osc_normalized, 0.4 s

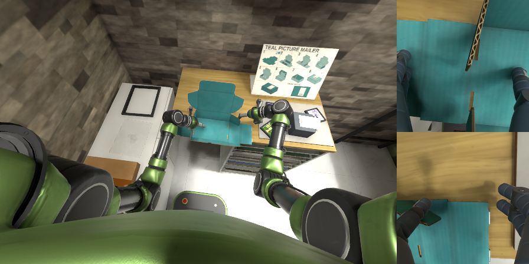R 607 -223 44, 29 12 -95, 0 -99 -12, 87, tips 0 -51 146, 12 53 147, -12 53 146. L 547 105 18, 42 2 -91, -1 -100 -3, 126, tips 0 75 145, 12 -74 147, -12 -76 146. Base. Camera 92 7 815, 46 6 -89, 13 -99 0

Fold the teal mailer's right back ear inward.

[-0.113, 0.288, 0.027, -0.069, -0.377, -0.032, -0.46, 0.000, -0.008, 0.001, 0.000, 0.000, 0.000, 0.000, 0.000, 0.000, 0.000, 0.003, 0.000, 0.000, 0.000, 0.000, -0.89, 0.000, 0.000, 0.000, 0.000, 0.000, 0.000, 0.000, 0.009, 0.003, 0.000, 0.000, 0.000]
